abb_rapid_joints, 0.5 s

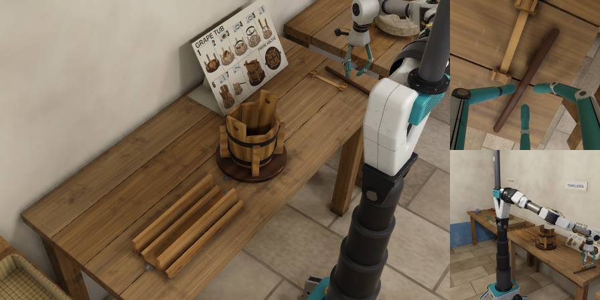R joints 44 66 -62 41 -90 67 -111, 460 -677 53, 0 0 -100, -14 -99 0, 35, tips 0 -24 199, 21 12 199, -21 12 200. Torso joints 524. Base. Camera -329 1047 1459, 45 -54 -71, -77 -64 0
MoveAbsJ [43.5,65.7,-62.1,41.1,-90.3,66.5,-111.2], vmax, fine, tool0;
g_MoveTo 34.7;
Set_thumb [0.0,-23.7,199.3];
Set_index [20.5,11.6,199.5];
Set_middle [-20.6,12.1,199.8];
Set_torso [524.3];
Set_base [0.0,0.0,0.0];

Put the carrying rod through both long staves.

MoveAbsJ [42.1,60.8,-61.9,33.4,-89.4,63.5,-115.2], vmax, fine, tool0;
g_MoveTo 34.3;
Set_thumb [0.0,-24.2,199.3];
Set_index [20.6,11.6,199.4];
Set_middle [-20.5,12.0,199.9];
